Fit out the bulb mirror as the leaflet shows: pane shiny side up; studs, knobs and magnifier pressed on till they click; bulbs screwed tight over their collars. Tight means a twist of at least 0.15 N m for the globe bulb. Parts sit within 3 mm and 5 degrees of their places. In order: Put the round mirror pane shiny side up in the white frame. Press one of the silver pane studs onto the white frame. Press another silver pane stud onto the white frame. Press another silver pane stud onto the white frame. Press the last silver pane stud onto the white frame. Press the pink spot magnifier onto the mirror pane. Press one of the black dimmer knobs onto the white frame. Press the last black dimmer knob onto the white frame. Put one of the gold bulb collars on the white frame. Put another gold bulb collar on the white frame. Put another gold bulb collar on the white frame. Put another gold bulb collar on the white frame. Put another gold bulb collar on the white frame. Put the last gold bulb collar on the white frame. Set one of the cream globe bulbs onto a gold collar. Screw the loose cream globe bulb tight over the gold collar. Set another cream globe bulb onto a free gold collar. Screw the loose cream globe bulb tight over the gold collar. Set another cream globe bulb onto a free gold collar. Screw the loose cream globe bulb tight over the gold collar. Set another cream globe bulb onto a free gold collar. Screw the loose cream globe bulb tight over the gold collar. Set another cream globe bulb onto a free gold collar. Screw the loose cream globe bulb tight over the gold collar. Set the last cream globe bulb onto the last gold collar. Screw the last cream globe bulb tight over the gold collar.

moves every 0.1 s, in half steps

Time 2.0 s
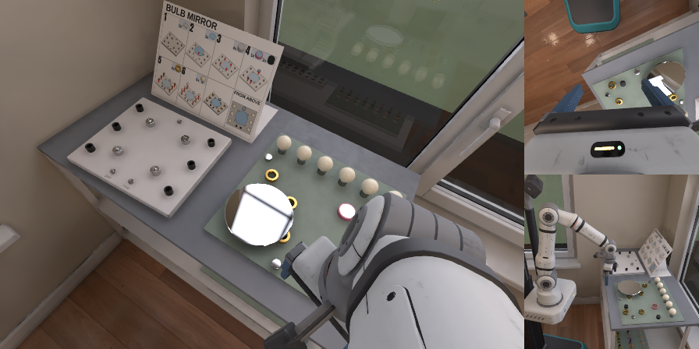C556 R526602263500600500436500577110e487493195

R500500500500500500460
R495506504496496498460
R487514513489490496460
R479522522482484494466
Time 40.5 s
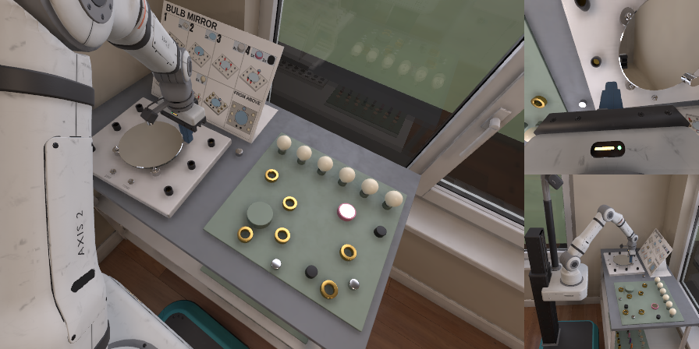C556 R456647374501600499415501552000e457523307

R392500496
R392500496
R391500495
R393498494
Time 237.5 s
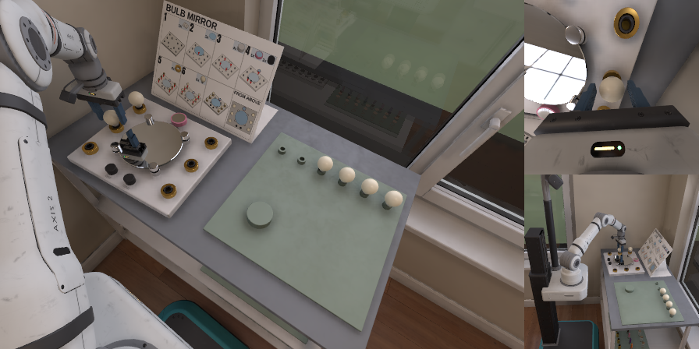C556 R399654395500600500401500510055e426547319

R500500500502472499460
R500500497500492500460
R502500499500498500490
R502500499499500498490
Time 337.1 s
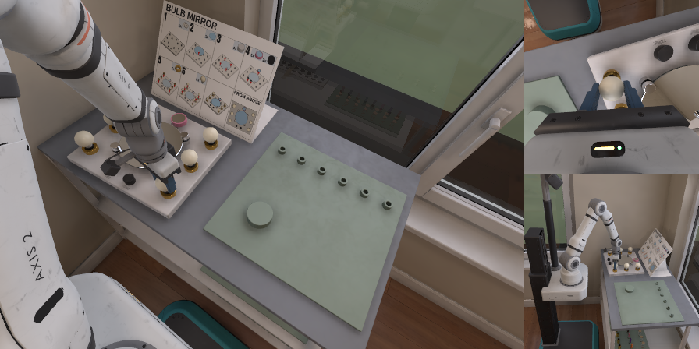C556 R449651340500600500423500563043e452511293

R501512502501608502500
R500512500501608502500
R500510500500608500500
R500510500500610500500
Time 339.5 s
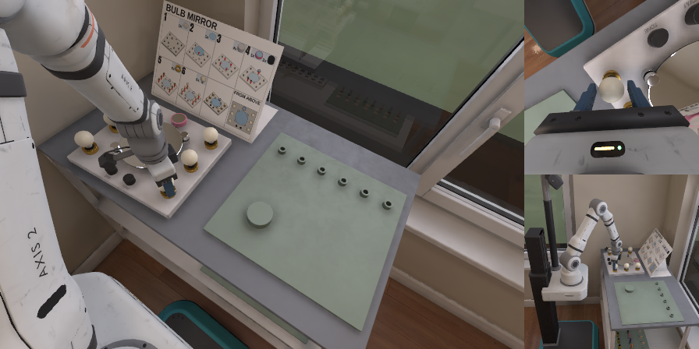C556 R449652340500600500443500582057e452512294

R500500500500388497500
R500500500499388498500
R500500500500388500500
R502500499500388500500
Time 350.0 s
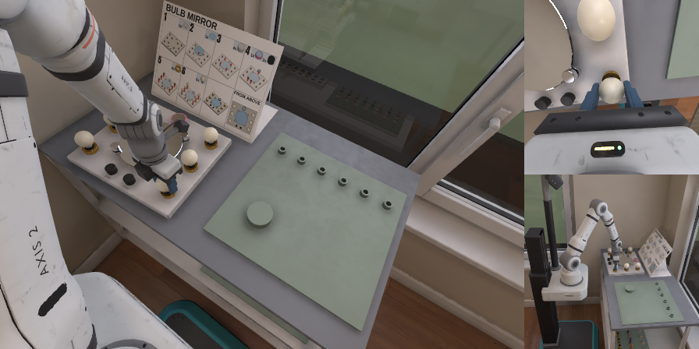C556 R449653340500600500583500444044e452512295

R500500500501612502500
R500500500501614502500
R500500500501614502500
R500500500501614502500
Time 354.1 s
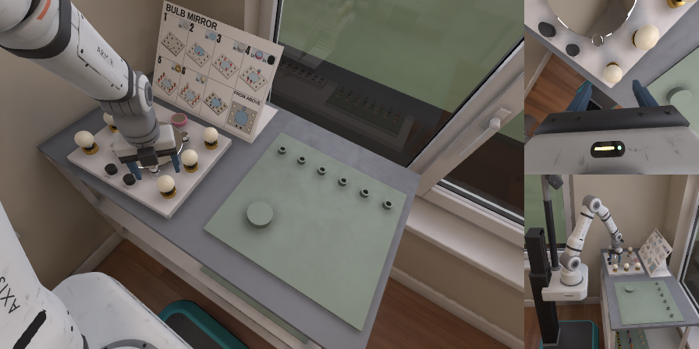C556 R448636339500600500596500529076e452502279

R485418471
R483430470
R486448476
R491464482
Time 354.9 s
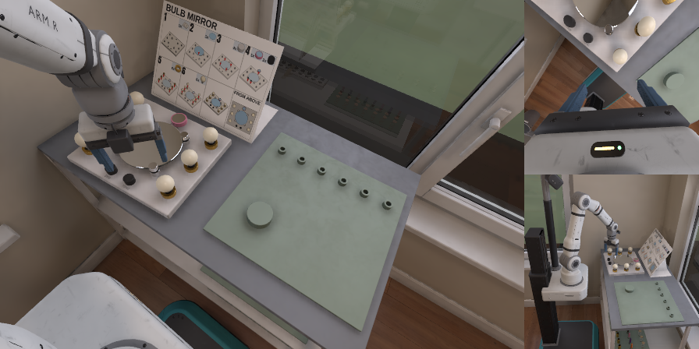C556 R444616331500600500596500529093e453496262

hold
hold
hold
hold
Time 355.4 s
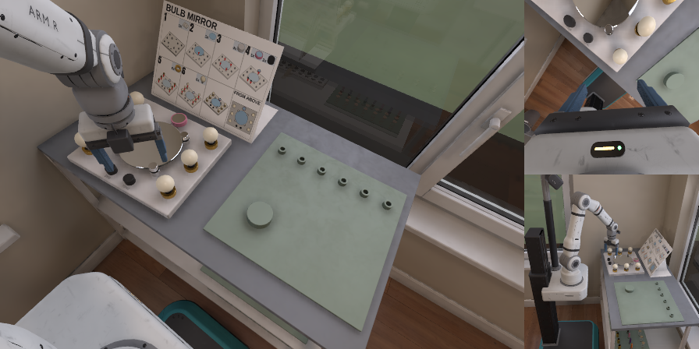C556 R444616331500600500596500529093e453496262

done
